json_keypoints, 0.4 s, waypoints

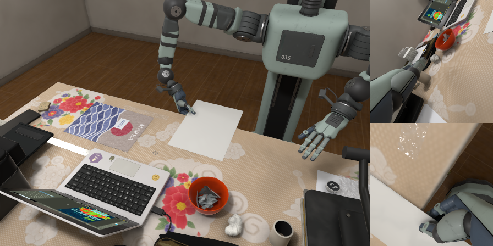R 348 -331 1, 37 93 -1, 1 -1 -100, 0, tips 13 36 104, 18 43 105, 5 44 105, -11 43 103. L 489 109 111, 15 -8 -98, -89 42 -17, 25, tips 47 -87 62, 22 -120 81, 4 -128 86, -15 -123 81. Camera 1140 -26 696, -69 -30 -66, -39 92 -1
{"right": {"points": [303.2, -442.2, 2.0, 347.5, -330.6, 11.4, 347.6, -330.7, -8.6], "thumb": [13.4, 35.8, 103.9], "index": [18.4, 43.2, 105.0], "middle": [5.2, 43.6, 104.6], "ring": [-11.1, 43.3, 102.8]}, "left": {"points": [470.3, 118.2, 229.4, 468.9, 117.9, 107.4, 508.5, 99.1, 115.1], "thumb": [46.9, -87.1, 62.1], "index": [22.4, -120.0, 81.2], "middle": [3.9, -128.4, 86.0], "ring": [-14.9, -122.6, 81.2]}}

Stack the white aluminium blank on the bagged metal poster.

{"right": {"points": [302.3, -442.5, 4.1, 347.5, -331.4, 14.3, 347.7, -331.4, -5.7], "thumb": [17.6, 68.4, 83.1], "index": [15.5, 23.9, 94.0], "middle": [4.4, 33.6, 99.6], "ring": [-9.8, 36.9, 100.0]}, "left": {"points": [470.8, 117.1, 229.5, 469.4, 117.0, 107.4, 508.9, 98.3, 115.1], "thumb": [46.9, -87.1, 62.2], "index": [22.2, -120.3, 81.5], "middle": [3.9, -128.5, 85.9], "ring": [-14.9, -123.6, 80.4]}}
